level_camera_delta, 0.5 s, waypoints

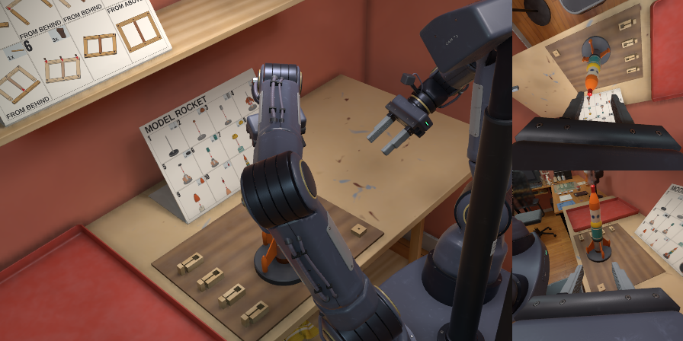R 227 888 1237, -76 53 -37, -43 0 90, 52. L -26 777 1072, -10 94 32, -95 1 -32, 50. Base. Camera 1167, -5 61 79, 100 8 0

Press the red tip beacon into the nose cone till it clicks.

R500500500500500500500 L472492412500500501516 B500500500
